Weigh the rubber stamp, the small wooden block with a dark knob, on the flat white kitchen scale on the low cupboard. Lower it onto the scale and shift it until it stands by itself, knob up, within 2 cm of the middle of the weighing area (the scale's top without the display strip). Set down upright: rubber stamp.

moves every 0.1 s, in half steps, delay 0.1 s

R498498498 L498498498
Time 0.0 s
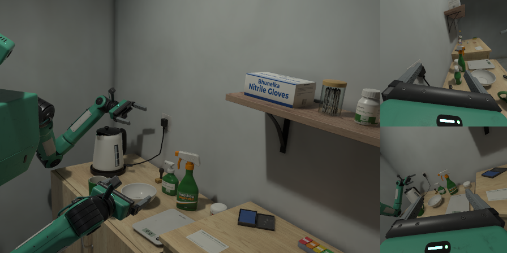C517 R467629510540507591587527460110e372682460 L448621679584507445447539425110e339683691

R498496498 L498496498
R498490498e500492500 L498490498e500492500
R498484500e500484502 L498482498e500484500
R496476500e500478502 L496476498e500478500
R496470498e500472500 L496470498e500472500
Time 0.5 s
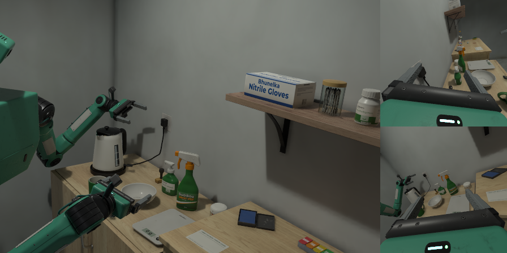C517 R467627510540507591587527460110e372680460 L448618679584507445447539425110e339680691

R498462498e500464500 L498462500e500464500
R498456498e502456500 L498454500e502456502
R498450498e504454500 L498450498e502454504
R498444498e506452497 L498444498e505452508
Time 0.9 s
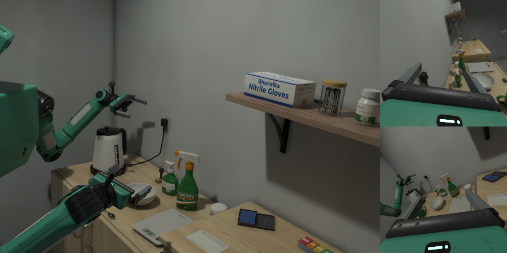C517 R467618510540507591587527460110e372671460 L448610679584507445447539425110e339671691

R498450498e504454500 L498448498e504454504
R498456500e500456500 L498454498e502456502
R498458498e500458500 L498456498e500458500
R496456498e500458500 L496454498e500458500
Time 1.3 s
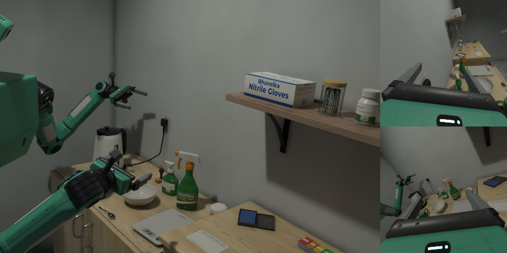C517 R467608510540507591587527460110e373661460 L448600679584507445447539425110e340662692

R496456498e500458502 L496456498e500458500
R498454498e502456500 L498454498e502456502
R498458498e502458500 L498456498e502458500
R498460498e500460502 L498458500e500458500
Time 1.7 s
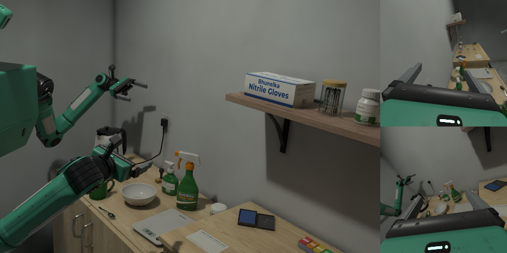C517 R467599510540507591587527460110e373652460 L448591679584507445447539425110e340653692

R498456498e500458502 L498456498e500458500
R498456498e500456500 L496456498e500458500
R496454498e502456500 L496452498e502456502
R496456498e500458500 L498454498e502456502
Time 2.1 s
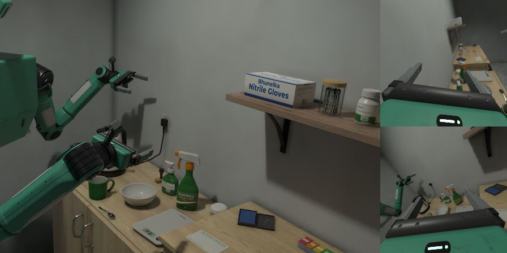C517 R467590510540507591587527460110e373643460 L448582679584507445447539425110e340644692

R498456500e500458500 L498456498e502458500
R498458500e500458500 L498458498e500458498
R498456498e502456500 L496456498e500456500
R496456498e500458502 L496454498e500456500
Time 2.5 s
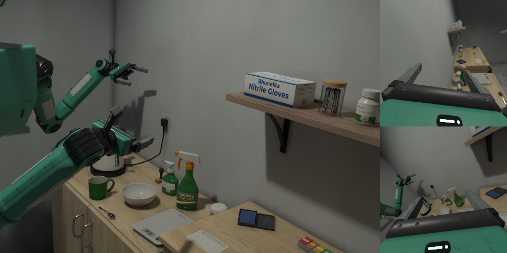C517 R467581510540507591587527460110e372634460 L448573679584507445447539425110e340635692

R496454498e502456502 L498454498e502456502
R498456498e502458500 L498456498e502458500
R498454498e502456500 L498454498e502456502
R498458498e500458500 L496456498e500456500
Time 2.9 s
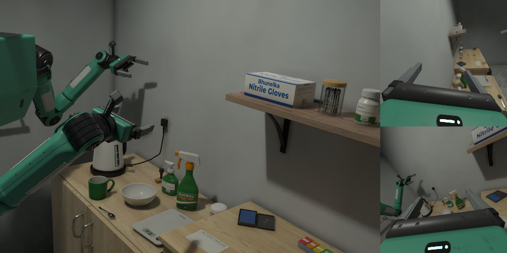C517 R467572510540507591587527460110e373625460 L448564679584507445447539425110e340626692

R496456498e500458500 L496456498e500458500
R496456498e502458500 L496456498e502458502
R498458498e502458502 L498456498e502458500
R498456498e500456502 L498456498e502456500
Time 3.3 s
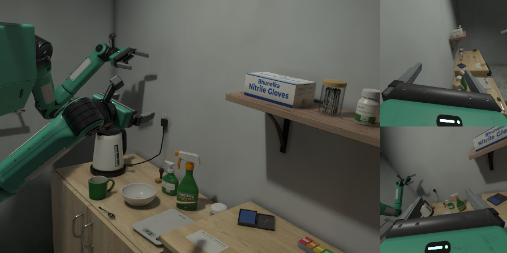C517 R467563510540507591587527460110e373616460 L448555679584507445447539425110e340617692

R498456498e500456500 L498454500e502456500
R496454498e502456500 L496454498e502456502
R496456498e502458500 L496454498e500456502
R496456498e502458502 L496456498e500458502
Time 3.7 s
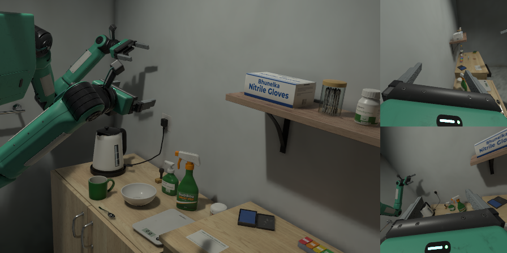C517 R467554510540507591587527460110e372607460 L448546679583507445447539425110e339608692

R498456498e502458500 L498456498e502458502
R498458498e502458500 L498458498e502460500
R498462498e500460502 L498460498e500460498
R496466498e496462504 L496464498e497462494
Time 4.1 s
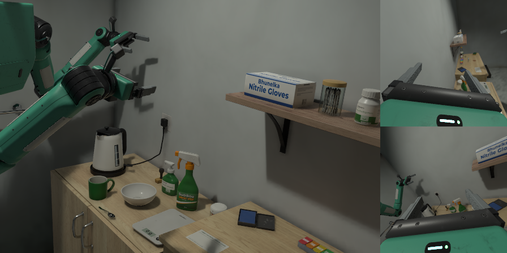C517 R467545510540507591587527460110e372599460 L448537679584507445447539425110e340599692

R496472498e496466502 L496472498e497468494
R496478498e498476502 L496478498e500478496
R498486498e502488500 L498486498e500488500
hold
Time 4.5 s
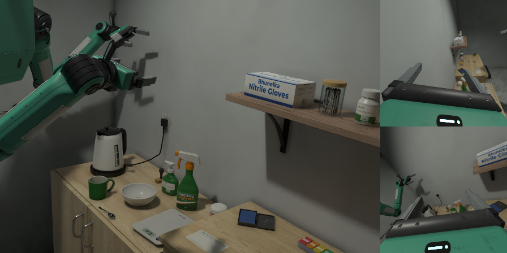C517 R467540510540507591587527460110e372593460 L448532679584507445447539425110e339594691

hold
L496496498
hold
hold
L505520490504498500460
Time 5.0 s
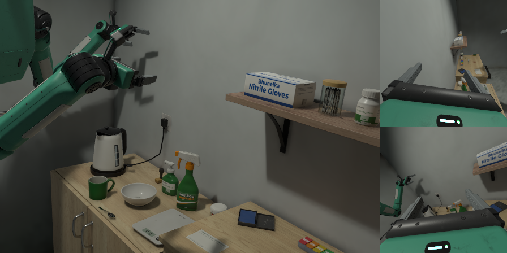C517 R467540510540507591587527460110e372593460 L448532679584507445447539425110e339594691

L516546479508496501460
L524572472513492507462
L526590470515486515500
L522604470514482519500
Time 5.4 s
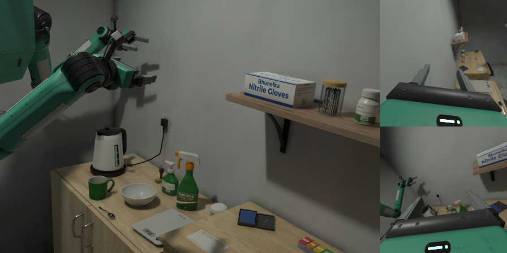C517 R467540510540507591587527460110e372593460 L453544675586514450449543425058e335596687

L516608473512482521500
R496498498 L510612479512480523500
L506614481510478525500
L503614486508476525500
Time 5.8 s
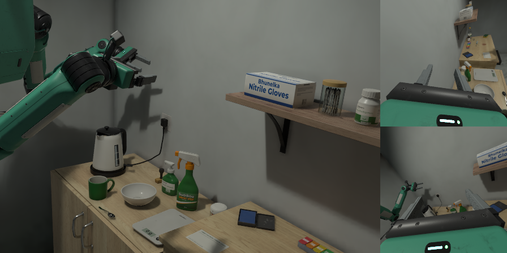C517 R467540510540507591587527460110e372593460 L456567670588531465454542422057e328599681

L499614488506476528500
L499614490504474528500
L501616490502474528500
L505614490500474528500
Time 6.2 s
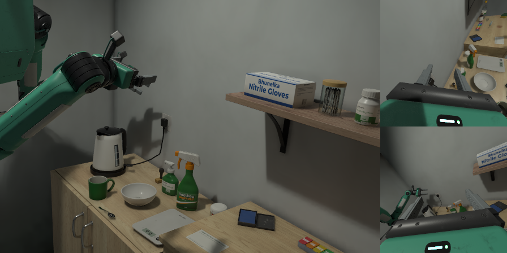C517 R467540510540507591587527460110e372593460 L457592668585549482461536415057e326605670

L507614491499474530500e525532444
L509610491497476530500e534530447
L513610491497476530500e548538424
L517612489495476531500e560542407
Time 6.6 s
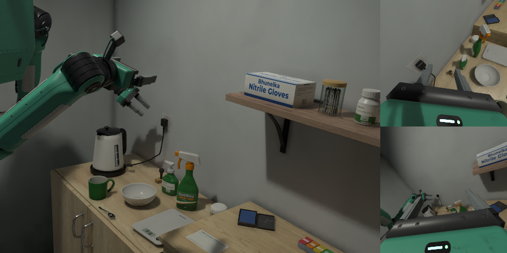C517 R467540510540507591587527460110e372593460 L460617666575566496471527408057e332612656

L521608486493476531500e570536400
L523608486491478531500e574528407
L525606486491480531500e581518413
L529608485489482531500e586512424
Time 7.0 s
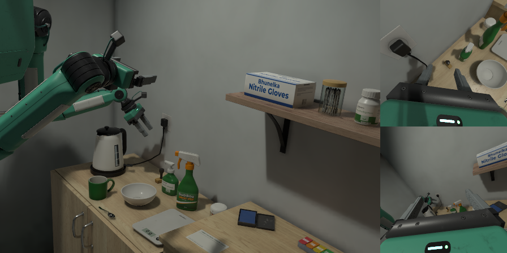C517 R467540509540507591587527460110e372593460 L465641663558581503481516403057e347618636

L529600485488484527500
L527590488488486525500
L523576490490490521500
L518558494491494513500
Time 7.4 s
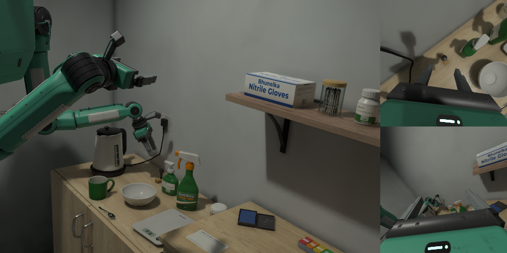C517 R467540509540507591587527460110e372593460 L472662661541591500490505401057e362618630

L510540497493496507500
L504518500
L502502500
hold
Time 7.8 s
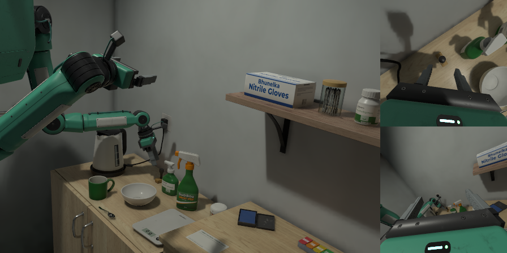C517 R467540510540507591587527460110e372594460 L474669660536593497492500400057e366618629

L498498500
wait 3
L496496500
hold
hold
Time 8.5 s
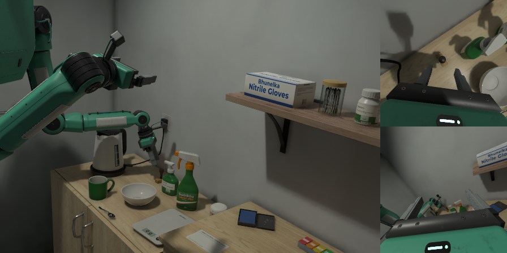C517 R467540509540507591587527460110e372594460 L474669660536593498492500400057e366618629

hold
L512520503e515496513
L527542506
L533558507
L533562505
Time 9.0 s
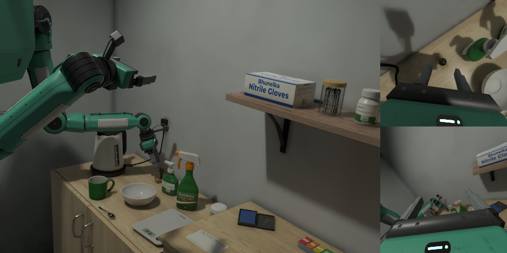C517 R467540509540507591587527460110e372593460 L478675661536593498492500400057e371617632

L524550504
L514534501
L504516500
hold
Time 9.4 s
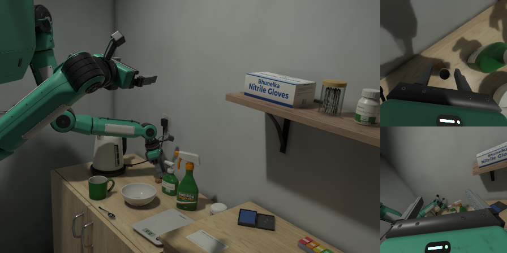C517 R467540510540507591587527460110e372593460 L483685661536593497492500400057e376615632

L498498500
hold
L498498498500500500460
L500498500500500500460
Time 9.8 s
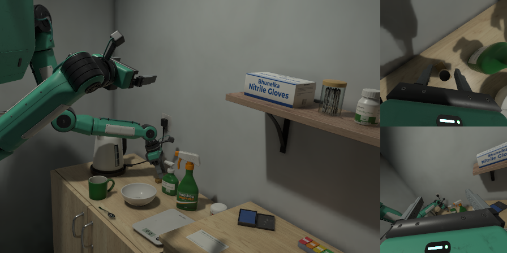C517 R467540509540507591587527460110e372593460 L483685661536593498492500400052e376615632

L498498500500500500460
L498498500500500500470
hold
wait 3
L498472498
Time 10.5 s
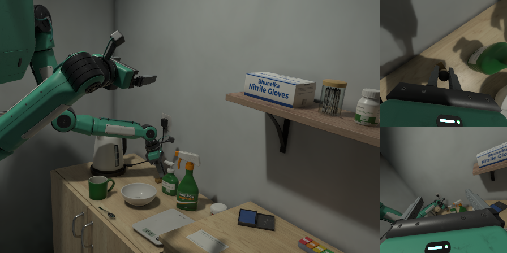C517 R467540509540507591587527460110e372593460 L483685661536593498492500400024e376615632

L498442496
L495416492500504500500e488504501
L491400487500508500500e486504503
L486392477500514500500e488502501
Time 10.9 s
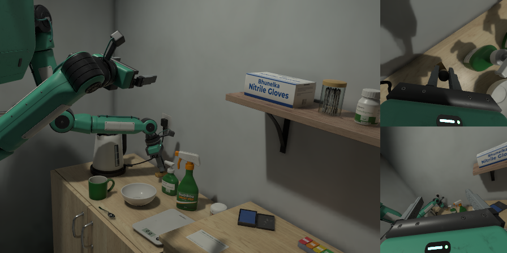C517 R467540509540507591587527460110e372594460 L482673660536593497491501400024e373616632

L483390467498518500500e490502501
L480396456498522500500e492502501
L477402446500524500500e496502498
L476410434500526500500e497500494
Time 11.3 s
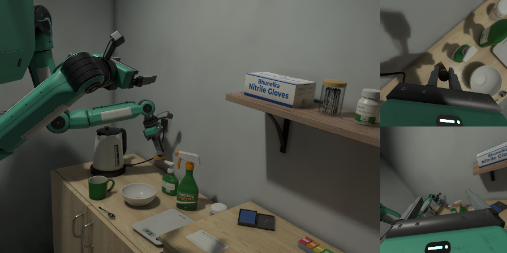C517 R467540510540507591587527460110e372594460 L478650652536593492477500403024e370617631

L475416424498528500500e501500490
L479430414498530500500e505500486
L482440401500530500500e508498479
L487456393500530500500e512498475
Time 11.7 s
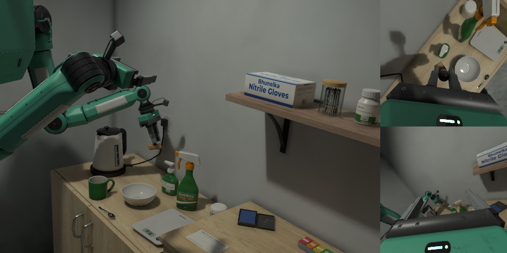C517 R467540510540507591587527460110e372593460 L474634635534593485458501409024e369617628

L493470390498532500500e516498473
L500486388498532500500e520496470
L508502387500530500500e522494470
L517516390500532500500
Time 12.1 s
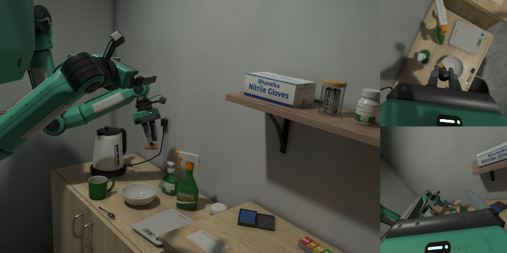C517 R467540509540507591587527460110e372593460 L473629612529593478439500421024e372616622

L521528394498532500500
L528540399498530500500
L532548407500528500500
L539556414500528498500
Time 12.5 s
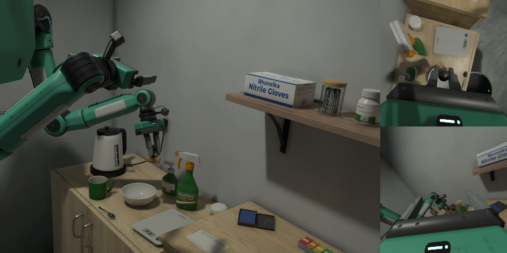C517 R467540509540507591587527460110e372593460 L478636590523593472423500437024e379614616

L541564420498526498500e549482484
L542572430498524500500
L543578440500522500500
L542584448500520498500
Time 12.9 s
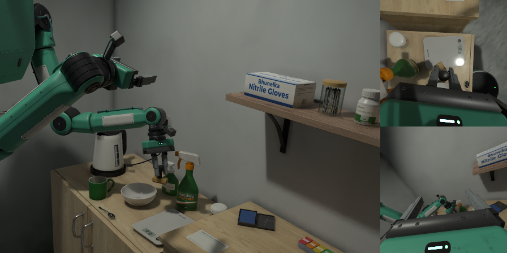C517 R467540509540507591587527460110e372593460 L487651573516593468412499453024e389610612

L538588455500518498500
L529584469
L522574480498502498500
L511560491
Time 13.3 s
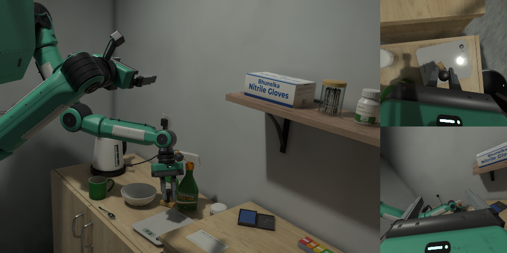C517 R467540509540507591587527460110e371593460 L495669564513593467407500462024e399605608

L504544498
L500522502
hold
hold
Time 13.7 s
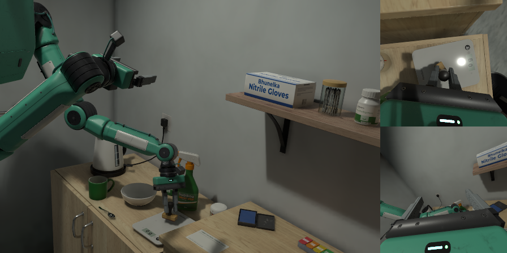C517 R467540509540506591587527460110e371593460 L497677563514593466408500462024e401603607

L498510502
L498520502
L498522502
L498516502
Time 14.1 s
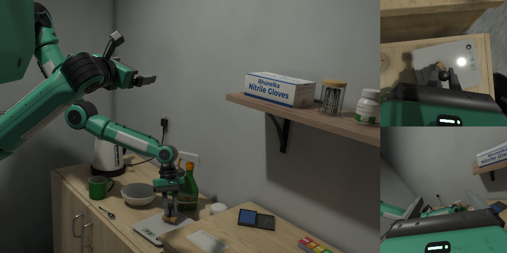C517 R467540509540506591587527460110e371593460 L497680563514593466408500462024e402602607

L498508502
hold
hold
hold
